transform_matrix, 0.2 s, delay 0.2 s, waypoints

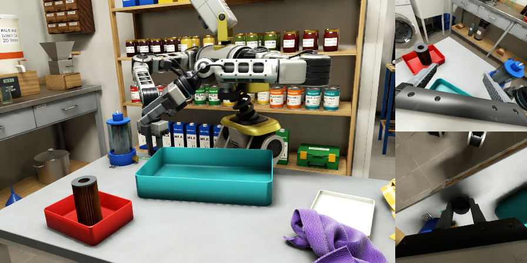R 410 87 24, -1 0 -100, -43 90 0, 37. L 495 295 217, 79 -30 -54, -35 -94 0, 109. Base. Camera 759 1150 421, -43 -86 -28, -89 46 -5
right matrix: -0.903 -0.429 -0.005 0.410 -0.429 0.903 -0.001 0.087 0.005 0.002 -1.000 0.024; gripper: 0.037
left matrix: 0.509 -0.352 0.785 0.495 -0.192 -0.936 -0.296 0.295 0.839 0.000 -0.544 0.217; gripper: 0.109
base: 0.000 0.000 0.000

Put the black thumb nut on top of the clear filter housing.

right matrix: -0.904 -0.427 -0.006 0.411 -0.427 0.904 -0.001 0.087 0.006 0.001 -1.000 0.142; gripper: 0.027
left matrix: 0.512 -0.352 0.784 0.495 -0.190 -0.936 -0.296 0.295 0.838 0.003 -0.546 0.217
